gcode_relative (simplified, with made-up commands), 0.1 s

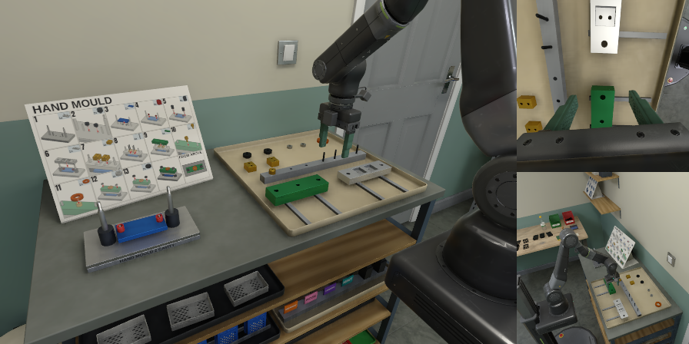R 510 -2 136, 0 1 -100, -99 -13 0, 76. Base. Camera -113 575 499, 77 -42 -48, -46 -89 3

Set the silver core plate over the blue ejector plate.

G91 G1 X-0.1 Y-24.2 Z-2.4 A-0.1 B-0.1 C-1.4 S76.4
